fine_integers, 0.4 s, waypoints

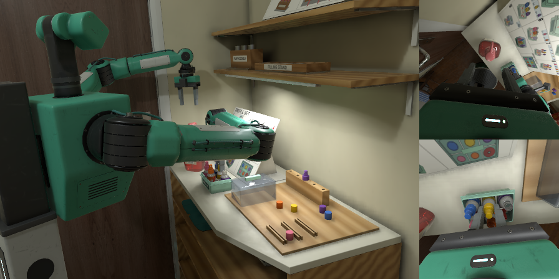R 630 6 883, 0 0 -100, -40 -92 0, 24. L 698 253 1128, 1 -1 -100, 33 -94 1, 64. Base. Camera -316 -936 1347, 67 70 -25, 71 -70 -6
63025,636,88337,30729,-6403,-59,2371,69816,25313,112839,30889,5285,78,6391,0,0,0

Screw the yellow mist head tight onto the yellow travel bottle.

63047,460,87629,24540,-19447,27,0,69852,25306,112842,30930,5311,10,6391,32,-23,8
